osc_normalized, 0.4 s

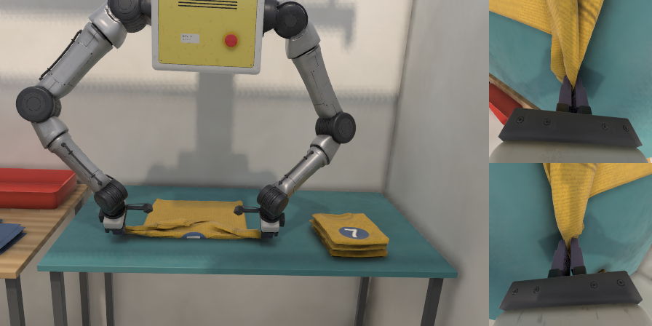R -13 -208 32, 50 0 -87, 87 1 50, 6. L -17 271 31, 50 0 -87, -87 -1 -50, 4. Base. Camera -1334 -50 668, 96 -5 -29, -4 -100 5

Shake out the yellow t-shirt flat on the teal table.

[0.000, 0.000, 0.000, 0.000, 0.000, 0.000, 0.32, 0.000, 0.000, 0.000, 0.000, 0.000, 0.000, 0.33, 0.000, 0.000, 0.000]
